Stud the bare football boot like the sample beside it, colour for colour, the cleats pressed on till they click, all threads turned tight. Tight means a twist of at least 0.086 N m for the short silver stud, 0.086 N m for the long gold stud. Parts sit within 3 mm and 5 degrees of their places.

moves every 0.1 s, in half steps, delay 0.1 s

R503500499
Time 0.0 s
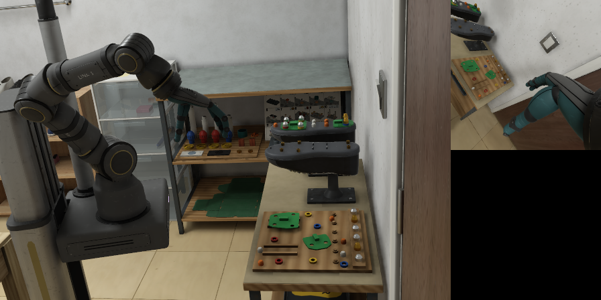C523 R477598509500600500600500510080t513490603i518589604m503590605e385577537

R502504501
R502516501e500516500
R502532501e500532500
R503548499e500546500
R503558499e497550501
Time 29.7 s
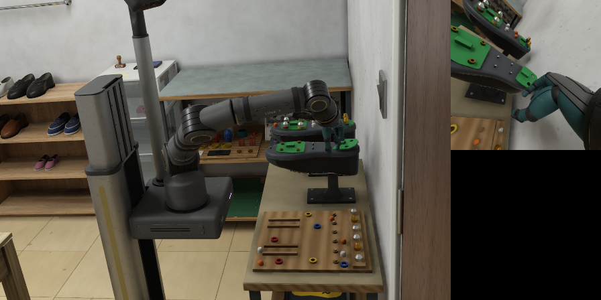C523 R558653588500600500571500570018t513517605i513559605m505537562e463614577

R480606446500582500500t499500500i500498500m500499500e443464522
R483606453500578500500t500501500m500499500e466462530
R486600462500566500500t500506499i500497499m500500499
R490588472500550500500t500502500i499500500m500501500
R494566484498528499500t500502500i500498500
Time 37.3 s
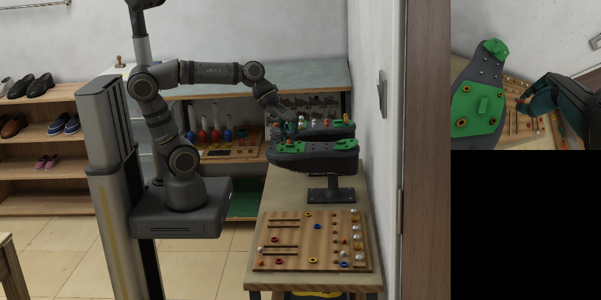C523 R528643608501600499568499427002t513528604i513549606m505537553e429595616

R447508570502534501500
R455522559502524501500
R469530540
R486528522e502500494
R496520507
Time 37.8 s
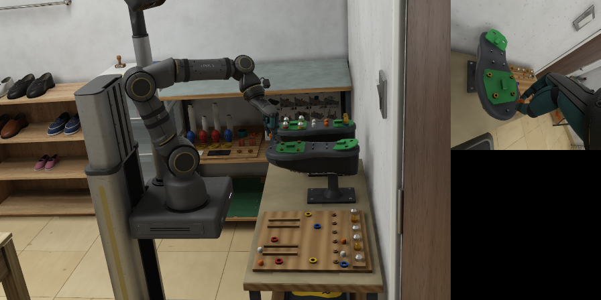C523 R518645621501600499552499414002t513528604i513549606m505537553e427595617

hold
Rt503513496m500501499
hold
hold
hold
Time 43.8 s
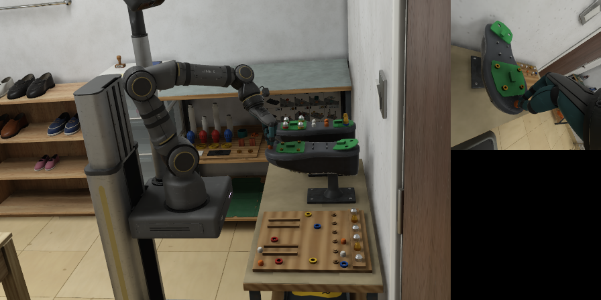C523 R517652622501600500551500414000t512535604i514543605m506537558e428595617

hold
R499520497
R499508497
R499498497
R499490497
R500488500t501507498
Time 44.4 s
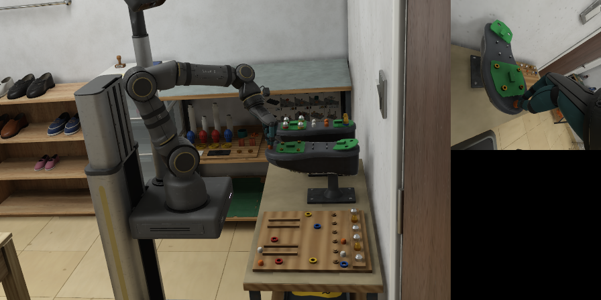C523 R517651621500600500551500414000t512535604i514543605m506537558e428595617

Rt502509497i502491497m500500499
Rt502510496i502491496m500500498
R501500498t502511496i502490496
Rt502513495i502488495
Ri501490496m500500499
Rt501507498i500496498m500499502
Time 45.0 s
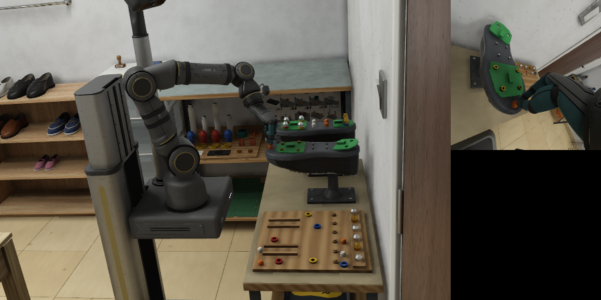C523 R517650621500600500551500414000t512535604i514542605m506537556e428595617

Rt501489502i499513502m499499517
Rt499468502i501534502m498519541
Rt498458500i501540500m498541546
Rt501466498i503530498m499552532
Rt502477497i503518497m500535512
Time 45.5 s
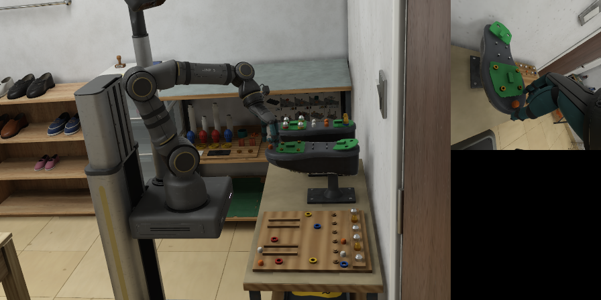C523 R517650621500600500551500414061t511500606i515580607m503568605e428595617

Ri503510498m500516501
Rm500509499
hold
Rt500499500
Rm500502500
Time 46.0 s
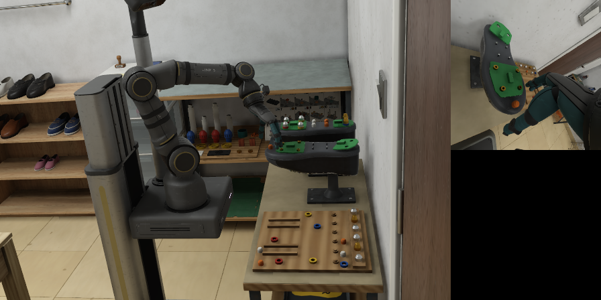C523 R517650621500600500551500414080t513490603i518588605m503588605e428595617

R504494498500498500500t499510501i500496500m500495500
R511478498500496500500t500516501i500490500m500489500
R522464495498484499500t500516501i500489500m500488500
R540460493496456499500t500514500m500488500
R557466489492428497500t500513500i500492499m500488500e498506475
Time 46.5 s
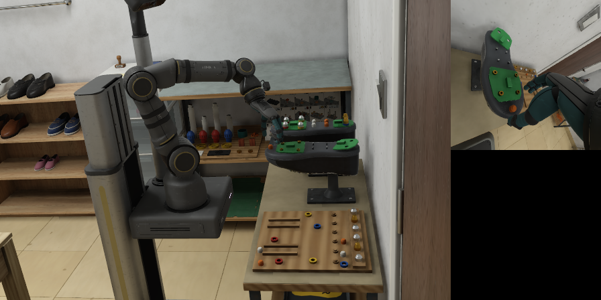C523 R521645621500600499560499420058t513506604i518576605m504577605e428595617

R568476487491412496500t500512500i500488500m500488500e500506467
R573486488490408493500t500512500i500487500m500488500
R575490487490406493500t500510500i500488500m500488500
R575490487490406493500t500502500i500494500m500494500
R575490484491406496500t500503500i500497500m500499500
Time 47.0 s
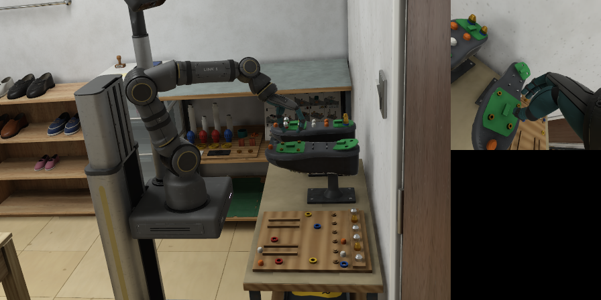C523 R536641618506600493597493478027t513521604i518561605m504560605e431596610

R575490484492406495500t499500500i500498500m500498500e559504443
R576490485490406493500t500503500i500495500m500495500e574512431
R576490485490406493500t500504499i500496499m500497499e586524420
R575492484490406493500t500499500i500499500m500499500e603538412
R575496484489408495500t500501500i500499500m500499500e616554411
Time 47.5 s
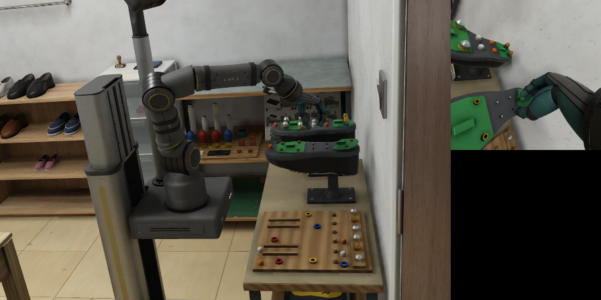C523 R553638615515599494587490549021t513523604i518556605m504557605e448599594

R575508487491416496500t501507499i500496500m500497500
R570520488492430497500t500501500i500499500m500498500
R550530492494458498500t500505499i500497499
R528532497497482498500t499497500i500501500
R512520500
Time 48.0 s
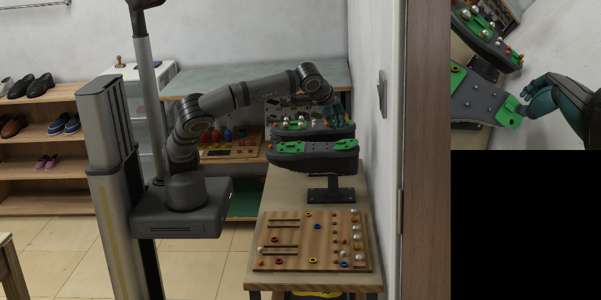C523 R567642613519598496555493583016t513526604i518554605m504555605e469611583

R504510501t500497501
hold
R500500500
hold
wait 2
R501508498502500501500
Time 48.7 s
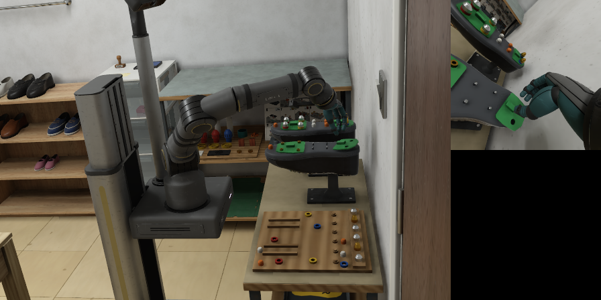C523 R567643613519598496555492583019t513523605i518555605m504555605e469611583

R504518498
R506528499
R506532499501498503500
R506532499
R506526499
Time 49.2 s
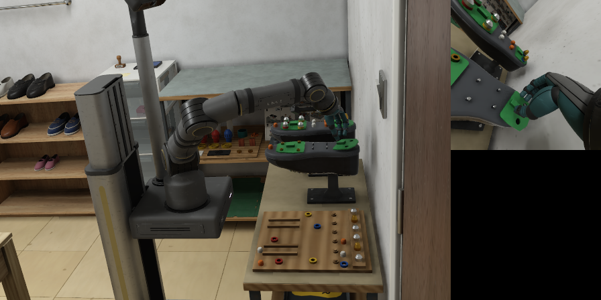C523 R568649613518598497555492583019t513523605i518555605m504555605e471613581

R504518498
R503512499
hold
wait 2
Rt500506500i500497500m500496500
hold
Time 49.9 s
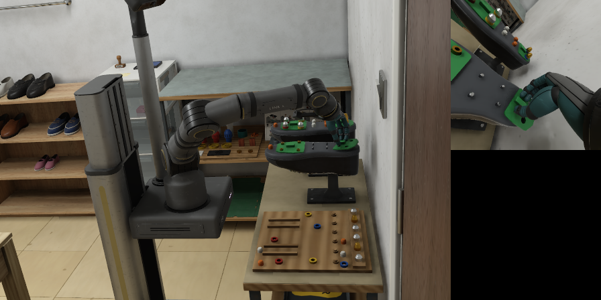C523 R569652613518598497555493583019t513523605i518555605m504555605e471614581

Ri500496500m500496500
Rt500506499i500496500m500495500
Rt500501499i500496500
Ri500496500m500495500
Rt500502500i500500499m500500499
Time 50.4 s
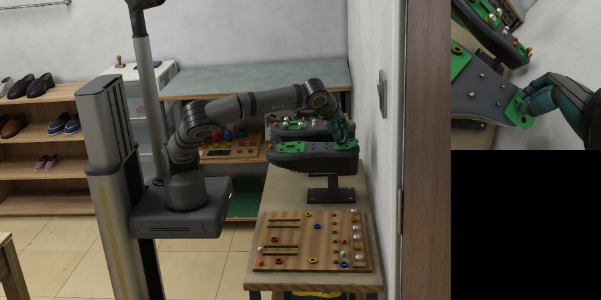C523 R569652613518598497555492583010t512527604i518549605m504549605e471614581

Rt501508498i500499499m500500499
Rt501510497i500499499
Rt501508498m500499500
Ri500497499m500497499
Rt500505499
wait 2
R501496498
R501492498
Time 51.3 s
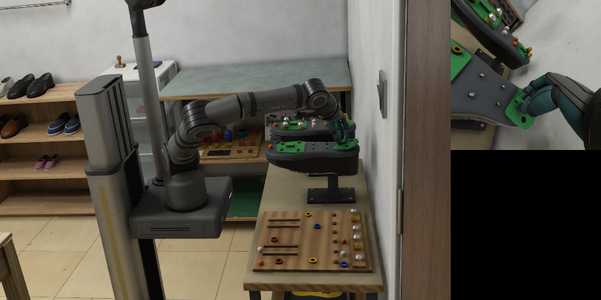C523 R568652613518598497555492583008t513529604i518550605m503550605e471614581

R500490500499492504500
R499488502500482507500
R502490501500472512500
R502492501500466514500
R501494503499462516500
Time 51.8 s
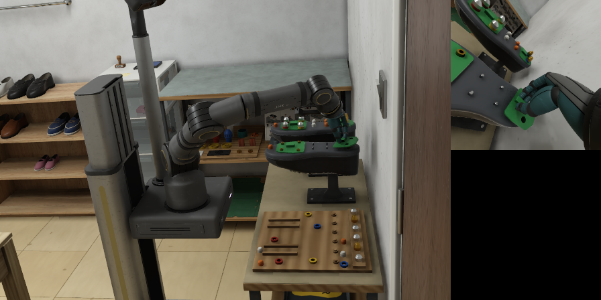C523 R568650613513599499545495589008t513529604i518550605m503550605e478617582

R499498502499462516500
R499502502499466516500
R499502502498472513500
R499502502499480509500
R499502502498486506500
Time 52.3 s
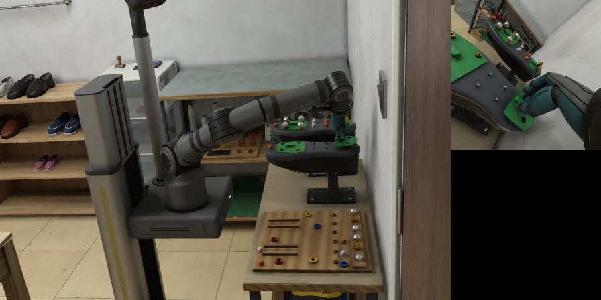C523 R568650613502600500521499598008t513529604i518550605m503550605e490623587

hold
hold
hold
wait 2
R501500498500498500500
R501500498500496500500
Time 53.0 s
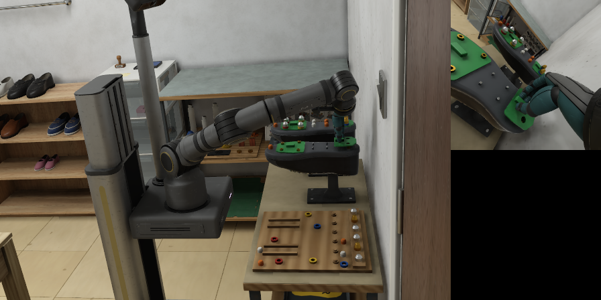C523 R568650614500600500516500599008t513529604i518550605m503550605e492624589

R503502499
R501504498
R501506498
hold
R499504502
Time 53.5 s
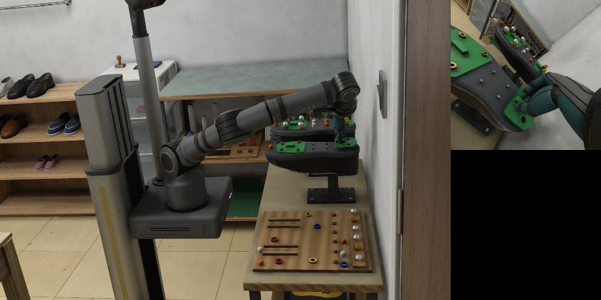C523 R568651613500600500514500599008t513529604i518550605m503550605e492625589

hold
hold
R498500499
R499500497
R501500496
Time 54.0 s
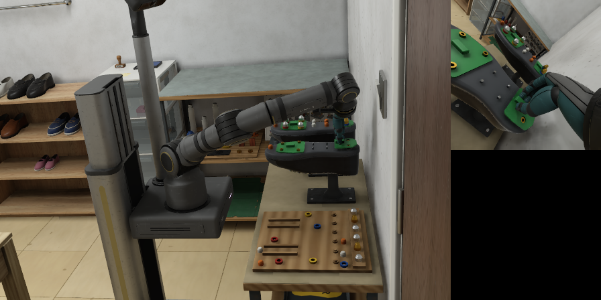C523 R568651613500600500514500599008t513529604i518550605m503550605e492625588

R504500498
hold
R501502503
R499502502
hold
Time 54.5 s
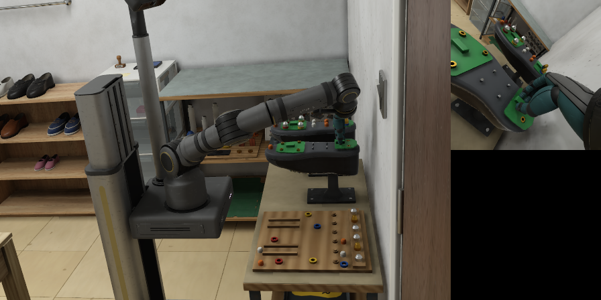C523 R568652614500600500514500599008t513529604i518550605m503550605e492625588

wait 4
R500504500
R500506500t500505499m500498500
R499506497t500502500i500499500m500499500
Rt500499500i500501500m500501500
Rt500499500i500502500
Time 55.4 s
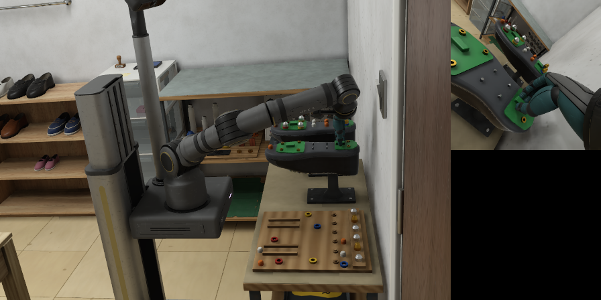C523 R568653613500600500514500599009t513528605i518550605m503550605e492625588

Rt500498500i500502500m500502500
Rt500498500i500502500m500502500
Ri500501500
Rt500498500m500502500
hold
R500498500i500501501
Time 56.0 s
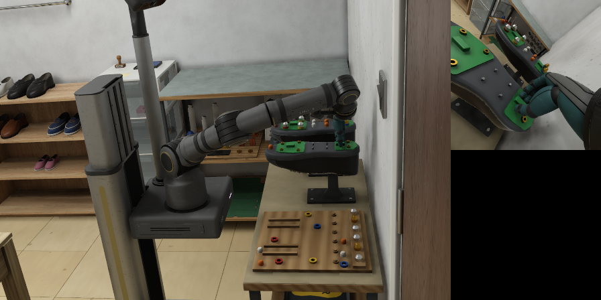C523 R568653613500600500514500599016t512525605i518553605m503554605e492625588

R500496500
R500492500
R500490500
R500492500
hold
R500498500
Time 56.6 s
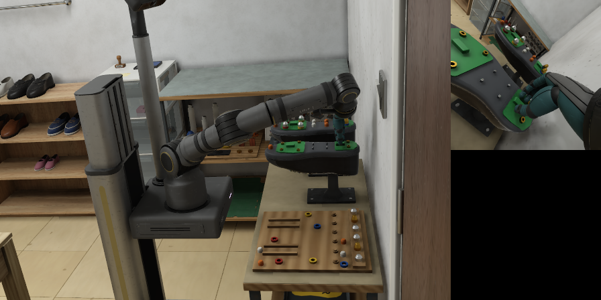C523 R568651613500600500514500599016t512525605i518554606m503554605e492625588

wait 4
Rt500496501i499506501m500497498
Rt500486502i498517502m501488488
Rt500474500i496528500m501484474
Rt500469498i495529497m501486464
Rt500476497m501493472
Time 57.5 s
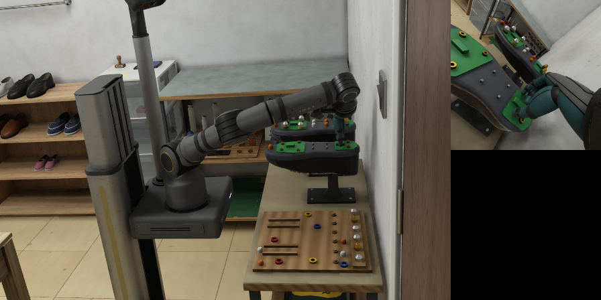C523 R568651613500600500514500599030t512514607i516569608m504543594e492625588

Ri498510497m501500483
Rm501500492
hold
hold
Rm500500499
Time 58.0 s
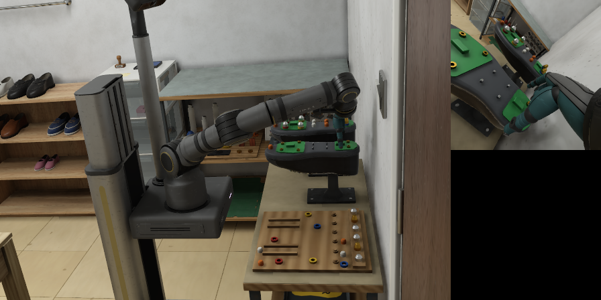C523 R568651613500600500514500599060t512490603i513589604m506536563e492625588

hold
R498494499t500507501i500492501
R494480494t500513501i500486501
R485466483500506500500t500515501i500484501
R461464460500522500500t500512500i500486500
R439472436501538498500t500512500i500487500
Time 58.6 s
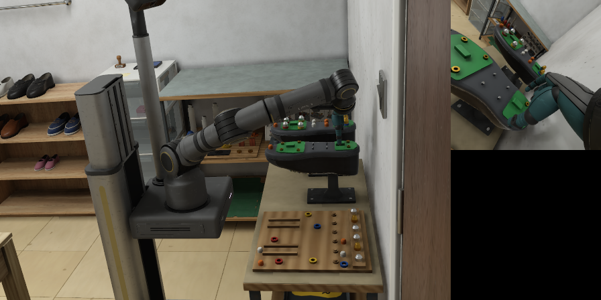C523 R566647611500600500519501598038t512504605i513572605m505536562e489622587

R421494420500550500500t500513500i500487500
R414516413500556500500t500513500i500488500
R412532412502560501500t500510500i500496500e351460472
R412542412502560501500t500507500i500496500
R414548413502560501500t500501500i500496500
